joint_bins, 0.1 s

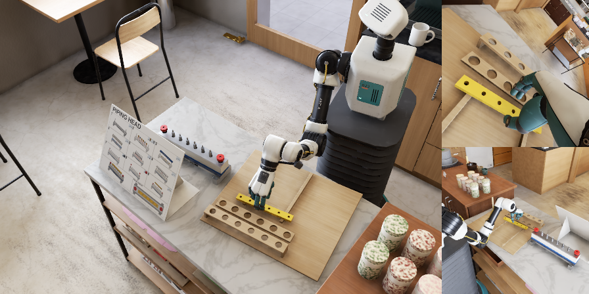R joints 35 -5 103 -5 -95 -1, 573 -205 861, 0 0 -100, 100 0 0, 40, tips 15 19 125, 24 74 125, 7 74 126, -10 40 66, -21 39 60. Torso joints 264. Base. Camera 1431 194 2160, -57 -38 -73, -50 86 -6

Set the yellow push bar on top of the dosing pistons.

127 128 127 128 131 128 107 128 128 128 128 128 128 128 128 128 128 128 128 128 128 128 128 128 128 128
